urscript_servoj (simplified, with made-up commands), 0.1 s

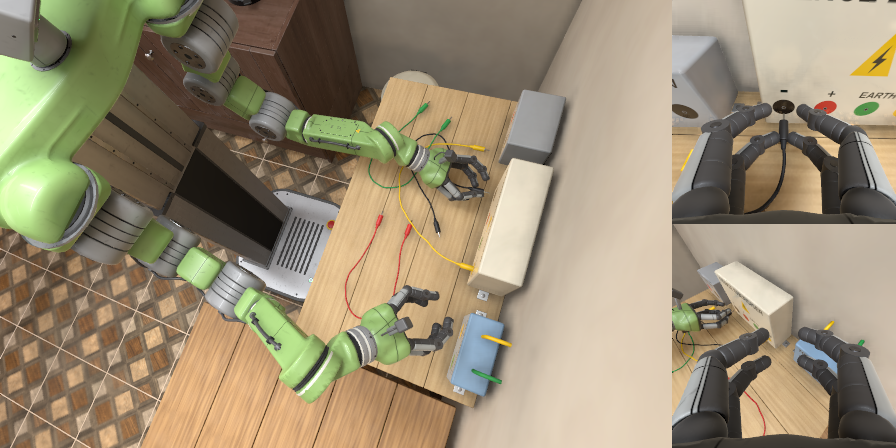R joints 13 3 59 70 82 -114 88, 642 -146 1112, 58 58 -58, 71 -71 0, 31, tips 18 -24 147, 18 24 146, -18 24 146, -18 -24 146. L joints -1 -23 51 73 10 -44 103, 655 187 918, 89 -1 -46, -1 -100 0, 26, tips 18 21 147, 18 -21 146, -18 -12 145, -18 12 145. Torso joints 712. Base. Camera 629 -198 1847, -28 20 -94, 92 34 -20
right: servoj([0.2227, 0.0467, 1.0280, 1.2234, 1.4233, -1.9911, 1.5415])
right: rq_move(191)
right: set_thumb([0.018, -0.024, 0.147])
right: set_index([0.018, 0.024, 0.146])
right: set_middle([-0.018, 0.024, 0.146])
right: set_ring([-0.018, -0.024, 0.146])
left: servoj([-0.0248, -0.4068, 0.8907, 1.2773, 0.1780, -0.7705, 1.7949])
left: rq_move(201)
left: set_thumb([0.018, 0.021, 0.147])
left: set_index([0.018, -0.021, 0.146])
left: set_middle([-0.018, -0.012, 0.145])
left: set_ring([-0.018, 0.012, 0.145])
set_torso([0.712])
set_base([0.000, 0.000, 0.0000])

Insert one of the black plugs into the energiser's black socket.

right: rq_move(190)
left: servoj([-0.0230, -0.3991, 0.8900, 1.2710, 0.1813, -0.7722, 1.7918])
left: rq_move(202)
left: set_middle([-0.018, 0.001, 0.139])
left: set_ring([-0.018, -0.001, 0.139])
